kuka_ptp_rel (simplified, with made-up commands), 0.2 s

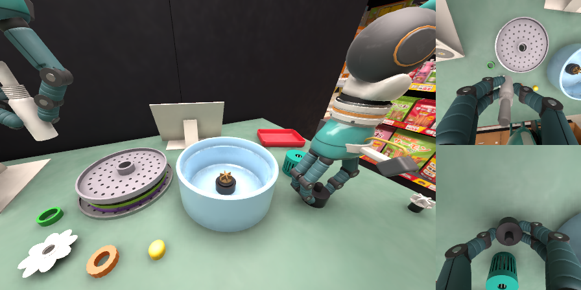R joints 79 76 -86 126 75 -68 -19, 359 -250 27, 0 0 -100, -1 100 0, 35, tips 0 -26 145, 12 25 146, -12 26 146. L joints 86 65 -57 118 -87 97 -18, 415 180 193, 1 0 -100, 1 -100 0, 11, tips 0 14 144, 12 -13 146, -12 -14 146. Torso joints 459. Base. Head -11 30. Camera 195 -17 249, 85 -16 -50, -19 -98 0

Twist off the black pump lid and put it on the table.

R: GRIP(20.6)
R: SET_thumb({thumb_x 0.0, thumb_y -17.5, thumb_z 6.8})
R: SET_index({index_x 0.0, index_y 12.5, index_z 3.7})
R: SET_middle({middle_x 0.0, middle_y 11.5, middle_z 3.2})
L: GRIP(0.2)
